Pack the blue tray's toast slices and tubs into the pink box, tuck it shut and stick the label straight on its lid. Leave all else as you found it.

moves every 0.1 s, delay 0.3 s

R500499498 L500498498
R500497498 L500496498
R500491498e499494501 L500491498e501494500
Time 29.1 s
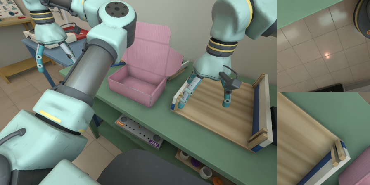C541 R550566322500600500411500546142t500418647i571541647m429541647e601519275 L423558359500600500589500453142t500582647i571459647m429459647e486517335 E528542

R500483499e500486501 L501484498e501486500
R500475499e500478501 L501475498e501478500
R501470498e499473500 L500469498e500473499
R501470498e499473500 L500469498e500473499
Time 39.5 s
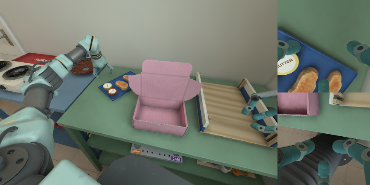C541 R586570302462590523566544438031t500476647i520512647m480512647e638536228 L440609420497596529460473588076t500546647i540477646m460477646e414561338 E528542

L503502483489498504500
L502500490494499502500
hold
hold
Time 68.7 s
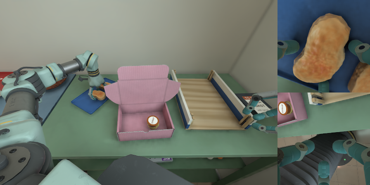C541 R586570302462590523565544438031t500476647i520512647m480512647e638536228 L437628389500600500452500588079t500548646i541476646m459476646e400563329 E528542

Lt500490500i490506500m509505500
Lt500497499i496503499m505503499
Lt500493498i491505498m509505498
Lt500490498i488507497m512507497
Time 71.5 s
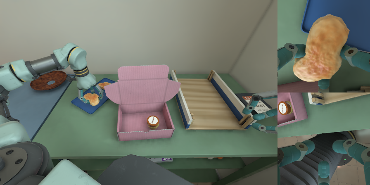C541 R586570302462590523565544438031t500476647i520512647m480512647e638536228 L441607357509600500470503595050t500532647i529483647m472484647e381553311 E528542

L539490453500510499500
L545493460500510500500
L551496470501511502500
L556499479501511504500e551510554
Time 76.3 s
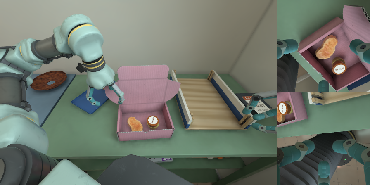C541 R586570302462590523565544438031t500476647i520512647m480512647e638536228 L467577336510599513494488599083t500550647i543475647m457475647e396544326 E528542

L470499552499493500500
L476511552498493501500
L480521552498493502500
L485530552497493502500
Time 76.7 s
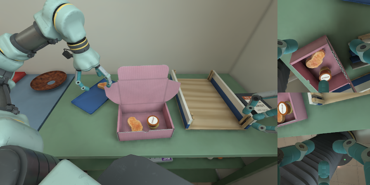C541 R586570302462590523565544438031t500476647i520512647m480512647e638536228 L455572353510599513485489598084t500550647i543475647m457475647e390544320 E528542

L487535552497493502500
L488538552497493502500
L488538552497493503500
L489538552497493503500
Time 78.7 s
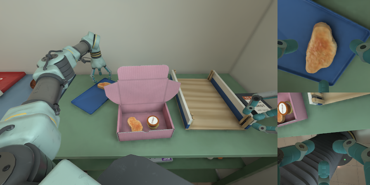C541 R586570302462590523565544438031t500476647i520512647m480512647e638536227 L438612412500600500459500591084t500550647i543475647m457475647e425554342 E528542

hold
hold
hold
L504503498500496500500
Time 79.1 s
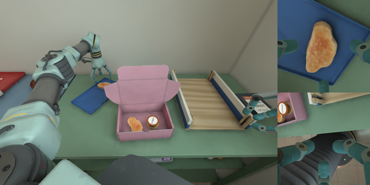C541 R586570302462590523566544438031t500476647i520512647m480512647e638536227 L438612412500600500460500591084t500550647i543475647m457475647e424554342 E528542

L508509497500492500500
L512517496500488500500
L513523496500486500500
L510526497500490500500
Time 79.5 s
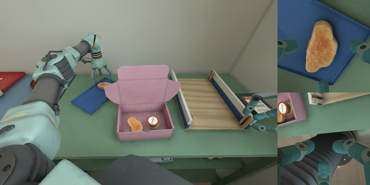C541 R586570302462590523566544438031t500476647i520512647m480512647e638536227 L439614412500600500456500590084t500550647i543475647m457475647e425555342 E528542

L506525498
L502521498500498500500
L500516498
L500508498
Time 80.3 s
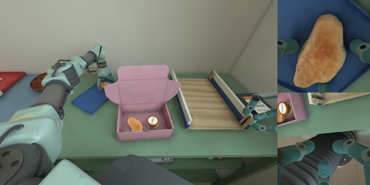C541 R586570302462590523566544438031t500476647i520512647m480512647e638536227 L443628412500600499444500583084t500550647i543475647m457475647e428563342 E528542

Lt500488500i490506500m510506500
Lt500496500i497502500m503502500
Lt500496499i494503499m506504499
Lt500492498i489506497m511506497
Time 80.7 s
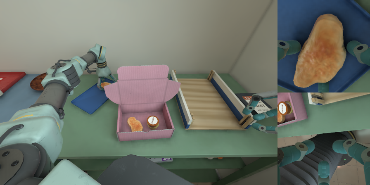C541 R586570302462590523566544438031t500476647i520512647m480512647e638536227 L443627412500600500444500583067t500541647i536479647m464479647e428563343 E528542

Lt500489498i486508497m514508497
L500494497
L500489497t500491498i490506497m510506497
L500482498i491505498m509505498
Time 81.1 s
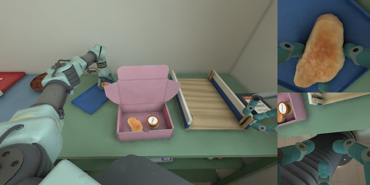C541 R586570302462590523565544438031t500476647i520512647m480512647e638536227 L443627412500600500444500583054t500536646i530483646m470483646e428563343 E528542

L500476498t500495499i494503499m506503499
L500473498t500497500i497502500m503501500
L500473498t500498501i498501500m502501500
L500482497t500499501i498501500m501500500
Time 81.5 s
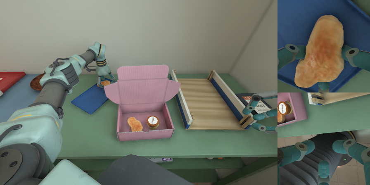C541 R586570302462590523566544438031t500476647i520512647m480512647e638536227 L443623412500600500444500583046t500532645i527485645m474485645e427560342 E528542

L500490497i498501500
hold
Li498501499
Li498501499m502501499
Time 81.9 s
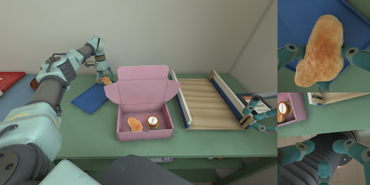C541 R586570302462590523566544438031t500476647i520512647m480512647e638536227 L443616411500600500444500583050t500534647i529484647m471484647e426556343 E528542

Lt500498499
L500498493500501499500m502501500
L500497487500502499500
L498495475500503498500i498501500m502501500
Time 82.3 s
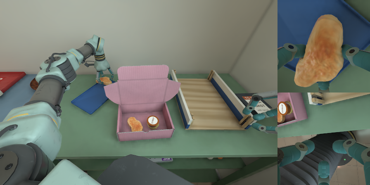C541 R586570302462590523565544438031t500476647i520512647m480512647e638536227 L443616411500600500444500583052t500534647i530483647m471483646e426556342 E528542

L497493463500505497500
L495491449500507495500
L495490440500508494500
L495489435500509494500
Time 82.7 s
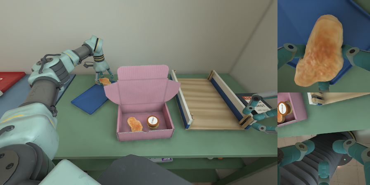C541 R586570302462590523565544438031t500476647i520512647m480512647e638536227 L442615404502600500447501585053t500534647i530483647m470483647e415557338 E528542

L496489433500509494500
L496489433499509493500
L496489434499509493500
L498489435500509494500
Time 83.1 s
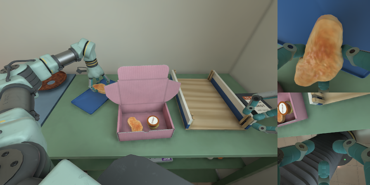C541 R586570302462590523566544438031t500476647i520512647m480512647e638536228 L441612383509600500457503590053t500534647i530482647m470483647e395557325 E528542

L502488435500509494500
L510487438500509495500
L518486441500509496500
L527485445501509498500
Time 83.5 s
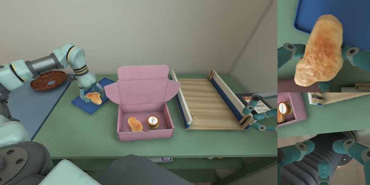C541 R586570302462590523565544438031t500476647i520512647m480512647e638536228 L441608360516599500467506594053t500534647i530482647m470483647e381553310 E528542

L534484449501509499500
L542487456501509501500
L547490464501510503500
L552495477502510505500e543511553
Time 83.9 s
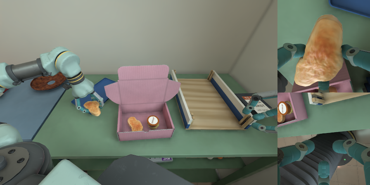C541 R586570302462590523566544438031t500476647i520512647m480512647e638536228 L449603340519598499478505597053t500534647i530482647m470483647e377551305 E528542

L557500488502509506500e560512561
L561504497501509508500e572509563
L562508502501509509500
L557512504501508508500
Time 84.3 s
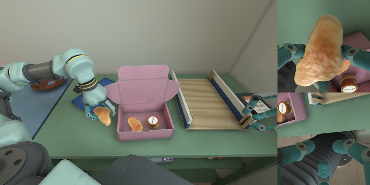C541 R586570302462590523566544438031t500476647i520512647m480512647e638536228 L467602330513599499490502599053t500534647i530482647m470483647e391554322 E528542

L549519503501506507500
L537526502501504505500
L527531501
L517532501501501501500
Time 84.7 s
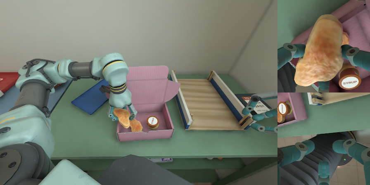C541 R586571302462590523565544438031t500476647i520512647m480512647e638537227 L487607332503600499499501600053t500534647i530482647m470483647e416558339 E528542

L510529500
L506521500
L503514499
L502506499t500501500i500500499m500500499
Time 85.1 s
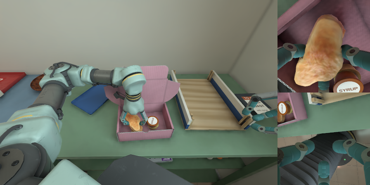C541 R586571302462590523565544438031t500476647i520512647m480512647e638536228 L496618332500600500501500600053t500534647i530482647m470483647e426565342 E528542

Lt500506500i504498499m496498499
Lt500509500i506496500m493496500
Li506497500
Lt500504500
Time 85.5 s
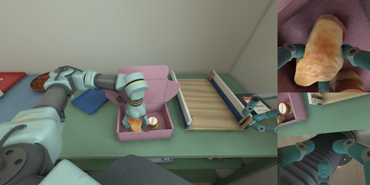C541 R586571302462590523565544438031t500476647i520512647m480512647e638537228 L497623332500600500501500600057t500536647i532481647m468482647e427567342 E528542

Li502499500
hold
hold
L499499499
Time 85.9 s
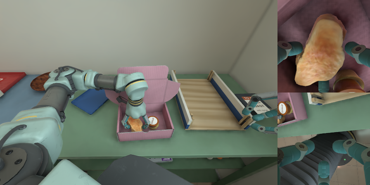C541 R586571302462590523565544438031t500476647i520512647m480512647e638537228 L497622332500600500501500600070t500543647i537479647m463479647e427567342 E528542

hold
hold
hold
hold
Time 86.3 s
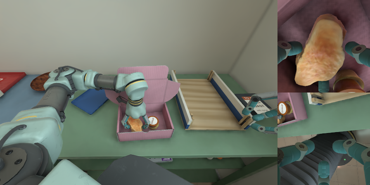C541 R586571302462590523565544438031t500476647i520512647m480512647e638537228 L497622332500600500501500600070t500543647i537479647m463479647e427567342 E528542

L498499500
hold
hold
L499499500
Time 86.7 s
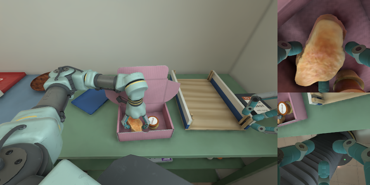C541 R586571302462590523565544438031t500476647i520512647m480512647e638537228 L496623333500600500501500600070t500543647i537479647m463479647e427567342 E528542

hold
hold
L500495499
L500490498
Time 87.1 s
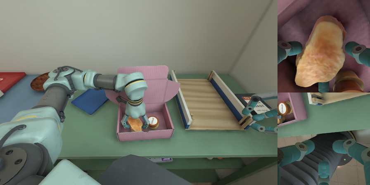C541 R586571302462590523565544438031t500476647i520512647m480512647e638537228 L496623333500600500501500600070t500543647i537479647m463479647e427567342 E528542

L501480498
L502472497
L507462494
L512457491499501499500
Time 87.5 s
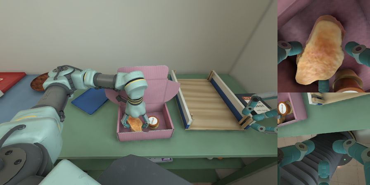C541 R586571302462590523565544438031t500476647i520512647m480512647e638537228 L496620333500600500501500600070t500543647i537479647m463479647e427565342 E528542

L518455488
L522457487
L523463487
L521470488
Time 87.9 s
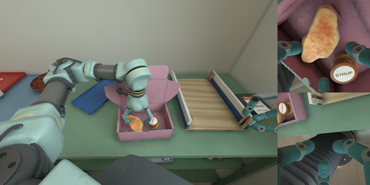C541 R586571302462590523565544438031t500476647i520512647m480512647e638537228 L500606330501600500502500600070t500543647i537479647m463479647e432558345 E528542

L516479491500499501500
L510486494501500501500
L505493497
hold
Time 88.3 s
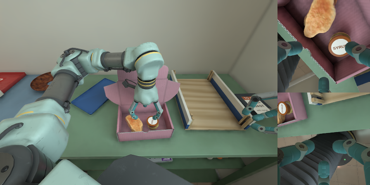C541 R586571302462590523565544438031t500476647i520512647m480512647e638537228 L508594326500600499502501600070t500543647i537479647m463479647e442551347 E528542

hold
hold
hold
hold
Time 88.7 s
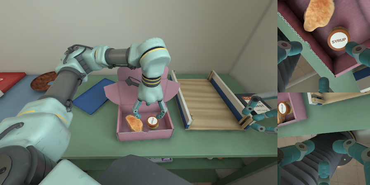C541 R586571302462590523565544438031t500476647i520512647m480512647e638537228 L510593326500600500502500600070t500543647i537479647m463479647e445549347 E528542

R498499499
hold
hold
hold
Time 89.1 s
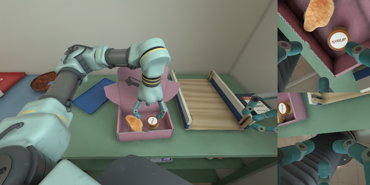C541 R586571302462590523565544438031t500476647i520512647m480512647e638537228 L510593326500600500502500600070t500543647i537479647m463479647e445549347 E528542

hold
B499499506
B496497517
B493494530
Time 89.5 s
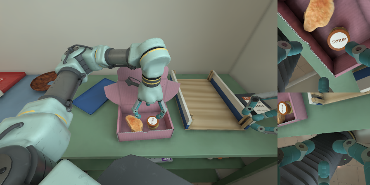C541 R585571302462590523565544438031t500476647i520512647m480512647e638537228 L510593326500600500502500600070t500543647i537479647m463479647e445549347 E528542

R498498498 B490492541
B488490551
L499498498 B485488560
B484486568
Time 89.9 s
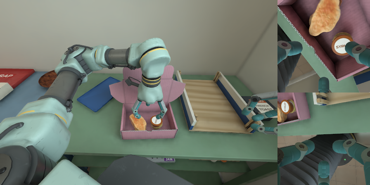C541 R585571302462590523565544438031t500476647i520512647m480512647e638536227 L509593326500600500502500600070t500543647i537479647m463479647e445549346 E528542

B483485573
B482484577
B482484579
B482484579
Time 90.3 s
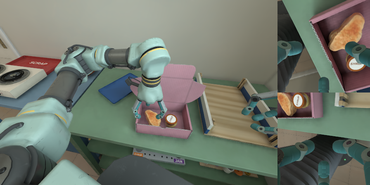C541 R585571302462590523566544438031t500476647i520512647m480512647e638536228 L510593326500600500502500600070t500543647i537479647m463479647e445549347 E528542

B482484576
B483485572
B485486566
B487488559
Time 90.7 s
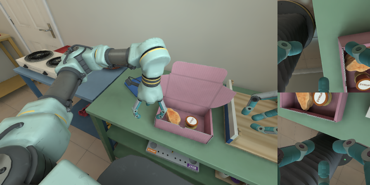C541 R585571302462590523566544438031t500476647i520512647m480512647e638536228 L510593326500600500502500600070t500543647i537479647m463479647e445549347 E528542

R500499500 B488490549
B491493538
B494495526
B497497515
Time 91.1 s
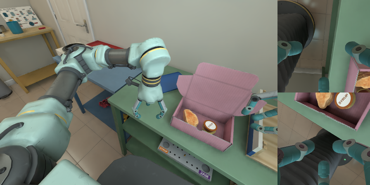C541 R585571302462590523565544438031t500476647i520512647m480512647e638537228 L510593326500600500502500600070t500543647i537479647m463479647e445549347 E528542

hold
hold
hold
hold
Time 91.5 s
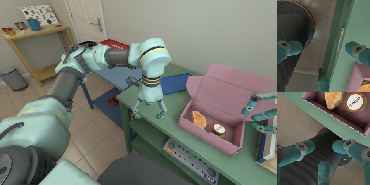C541 R585571302462590523565544438031t500476647i520512647m480512647e638537228 L510593326500600500502500600070t500543647i537479647m463479647e445549347 E528542

hold
E492500
E470500
E437501
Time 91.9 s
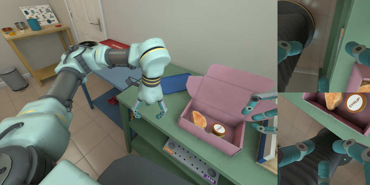C541 R585571302462590523565544438031t500476647i520512647m480512647e638536228 L510593326500600500502500600070t500543647i537479647m463479647e445549347 E528542

E403501
E378502
E365502
E369502
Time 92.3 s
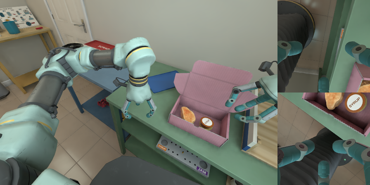C541 R568571318458590514577544453031t500476647i520512647m480512647e635536256 L489593326500600500481500598070t500543647i537479647m463479647e421549333 E516542

E388501
E420501
hold
hold
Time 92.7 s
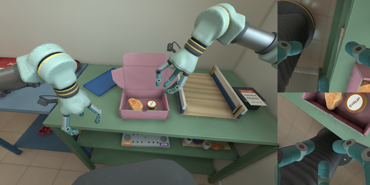C542 R511570340457590490590544500031t500476647i520512647m480512647e600536322 L440592305500600500433500574070t500543647i537479647m463479647e378549276 E484542

hold
hold
hold
hold
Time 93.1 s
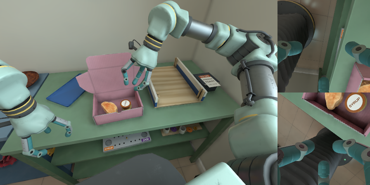C542 R494570340459590484589544514031t500476647i520512647m480512647e585536337 L428592295500600500422500563070t500543647i537479647m463479647e372549257 E476543

hold
R501499501500501500500 L500498502501502499500t500492500i493504500m507504500
R502499504 L499497507501505499500t500488500i489506500m511506500
R503499510500503500500 L498494515502511498500t500488500i489506500m511506500
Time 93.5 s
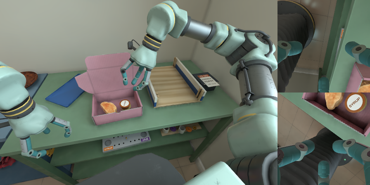C542 R493570340459590484589544514031t500476647i520512647m480512647e584536337 L428592295500600500422500563070t500543647i537479647m463479647e372549256 E475543

R505500516500505499500 L498492524503516497500t500488500i489506500m511506500
R507500522500507499500 L497489533505522495500t500497499i496502499m504503499
R508500527501508499500 L496488539506526495500t500493498i491505497m509505497
R509499529501508500500 L495486543507529495500t500499500i499501500m502501500
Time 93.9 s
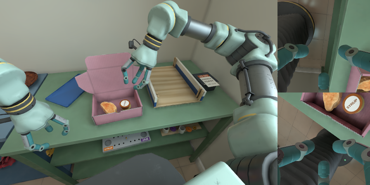C542 R494570344458590485589543511031t500476647i520512647m480512647e585536337 L428591300502600502430500571044t500530647i526485647m474485647e373548257 E475543

R509499530501508500500 L496486544508530495500t500496500i495503499m505503499
R509500530500509500500 L496486544509530496500t500500501i500500501m500500501
R509500530500509499500 L495486544510529496500t500498499i498501499m502501499
R509500529500509499500 L495486544510529497500t500495499i494504498m506503498
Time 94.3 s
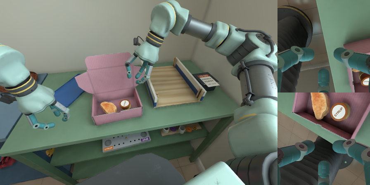C542 R497571355458590489590543502031t500476647i520512647m480512647e586536336 L427587316510599507458498591033t500525646i521488646m479488646e375544260 E475543

R508499529501509500500 L495486544511529497500t500500501i501500501m499499501
R508499529501509500500 L496486543511529498500t500501501
R509500530501509500500 L496486543512529498500
R509500529500509500500 L495486544513529498500
